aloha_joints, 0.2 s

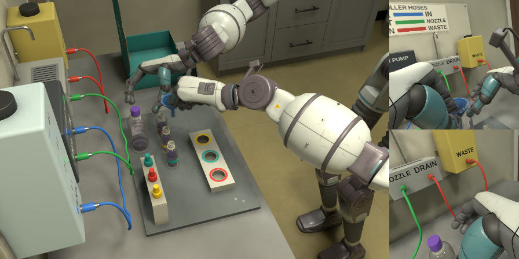R joints 52 36 -51 110 1 -70 120, 777 -91 157, 53 50 -68, 70 -72 2, 69, tips 21 13 153, 30 102 155, 6 103 154. L joints 59 47 -59 117 20 -36 66, 695 14 210, 29 -53 -79, -86 22 -46, 0, tips 21 -46 153, 25 -62 154, 9 -55 78. Torso joints 517. Base. Camera 890 853 901, -20 -71 -67, -96 29 -2
[1.037, 0.816, -1.032, 2.048, 0.355, -0.631, 1.160, 0.00, 0.021, -0.046, 0.153, 0.025, -0.062, 0.154, 0.009, -0.055, 0.078, 0.913, 0.624, -0.889, 1.924, 0.020, -1.222, 2.092, 0.58, 0.021, 0.013, 0.153, 0.030, 0.102, 0.155, 0.006, 0.103, 0.154, 0.517, 0.000, 0.000, 0.000]

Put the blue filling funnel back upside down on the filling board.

[1.039, 0.816, -1.032, 2.050, 0.354, -0.634, 1.160, 0.00, 0.022, -0.057, 0.150, 0.027, -0.052, 0.151, 0.009, -0.055, 0.079, 0.834, 0.750, -0.823, 2.020, 0.041, -1.074, 2.156, 0.57, 0.022, 0.013, 0.153, 0.030, 0.102, 0.155, 0.006, 0.102, 0.154, 0.517, 0.000, 0.000, 0.000]
